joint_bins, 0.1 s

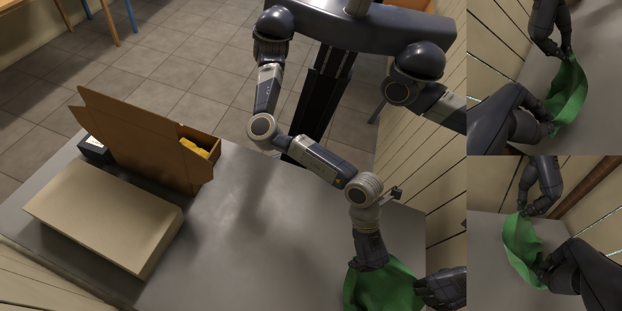R joints -22 73 -64 49 47 -62 22, 536 249 915, 1 0 -100, 70 71 1, 0, tips 16 50 122, 21 56 127, 3 45 123, -13 47 122, -28 49 110. L joints 66 85 -92 61 120 -67 -64, 547 401 914, -1 0 -100, -63 77 0, 0, tips 16 -37 125, 22 -51 126, 7 -50 126, -12 -47 122, -28 -49 109. Torso joints 548. Base. Camera 858 -24 1642, -55 -21 -81, -40 92 4

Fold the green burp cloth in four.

133 131 129 136 128 121 131 0 128 128 128 128 128 128 128 128 128 128 128 128 128 128 128 129 135 127 135 130 131 139 0 128 128 128 128 128 128 128 128 128 128 128 128 128 128 128 127 128 128 128
